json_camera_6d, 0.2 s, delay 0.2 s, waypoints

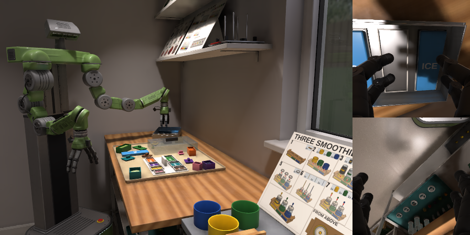R -461 238 1343, 1 99 16, 45 -15 88, 126, tips 18 -74 147, 18 74 147, -18 74 147, -18 -74 147. L -90 55 2141, 1 96 26, 11 -26 96, 64, tips 18 45 147, 18 -35 147, -18 -35 147, -18 58 146. Base. Camera 480, -1 -99 -16
{"right": {"position": [-0.461, 0.238, 1.343], "rotation": [-0.891, -0.062, 0.451, 0.455, -0.146, 0.879], "gripper": 0.126, "thumb": [0.018, -0.074, 0.147], "index": [0.018, 0.074, 0.147], "middle": [-0.018, 0.074, 0.147], "ring": [-0.018, -0.074, 0.147]}, "left": {"position": [-0.090, 0.055, 2.141], "rotation": [-0.994, -0.018, 0.107, 0.108, -0.263, 0.959], "gripper": 0.064, "thumb": [0.018, 0.045, 0.147], "index": [0.018, -0.035, 0.147], "middle": [-0.018, -0.035, 0.147], "ring": [-0.018, 0.058, 0.146]}, "base": [0.000, 0.000, 0.000]}

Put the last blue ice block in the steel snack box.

{"right": {"position": [-0.461, 0.238, 1.342], "rotation": [-0.890, -0.061, 0.451, 0.455, -0.148, 0.878], "gripper": 0.126, "thumb": [0.018, -0.074, 0.147], "index": [0.018, 0.074, 0.147], "middle": [-0.018, 0.074, 0.147], "ring": [-0.018, -0.074, 0.147]}, "left": {"position": [-0.118, 0.062, 2.046], "rotation": [-0.999, -0.005, 0.036, 0.036, -0.240, 0.970], "gripper": 0.062, "thumb": [0.018, 0.041, 0.147], "index": [0.018, -0.037, 0.147], "middle": [-0.018, -0.037, 0.147], "ring": [-0.018, 0.049, 0.147]}, "base": [0.000, 0.000, 0.000]}
